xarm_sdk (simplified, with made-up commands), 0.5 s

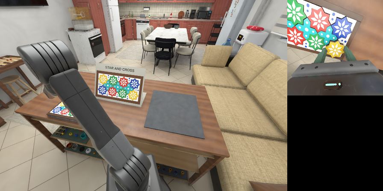R 508 306 51, 0 0 -100, -4 -100 0, 58. Base. Camera -85 -16 633, 75 -16 -64, -21 -98 0
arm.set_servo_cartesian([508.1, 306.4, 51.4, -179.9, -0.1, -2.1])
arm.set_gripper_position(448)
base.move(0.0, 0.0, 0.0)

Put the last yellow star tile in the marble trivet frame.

arm.set_servo_cartesian([508.2, 307.4, 42.5, -180.0, -0.4, -2.5])
arm.set_gripper_position(371)
base.move(0.0, -0.1, 0.0)
